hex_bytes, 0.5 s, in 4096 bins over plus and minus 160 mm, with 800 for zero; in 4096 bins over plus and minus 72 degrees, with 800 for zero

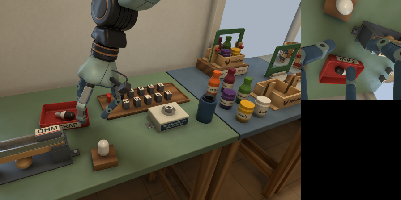R -133 331 435, -26 95 -15, -92 -29 -26, 55, tips 0 -36 146, 31 18 146, -31 18 146. Base. Camera 453, 3 55 84, 100 -6 0

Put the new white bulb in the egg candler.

A736DA8CA99F8044DB9C1800800800800800800800800800800800800
